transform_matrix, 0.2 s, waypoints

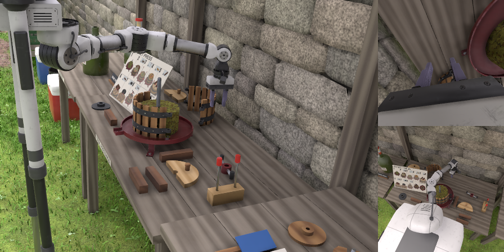R 902 58 172, 0 0 -100, -99 15 0, 43. Base. Camera 55 -1439 794, 40 83 -40, 91 -40 7
matrix: -0.150 -0.989 -0.004 0.902 -0.989 0.150 -0.003 0.058 0.003 0.004 -1.000 0.172; gripper: 0.043
base: 0.000 0.000 0.000

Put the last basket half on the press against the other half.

matrix: -0.150 -0.989 -0.004 0.902 -0.989 0.150 -0.003 0.059 0.004 0.003 -1.000 0.172
base: 0.004 0.009 0.000
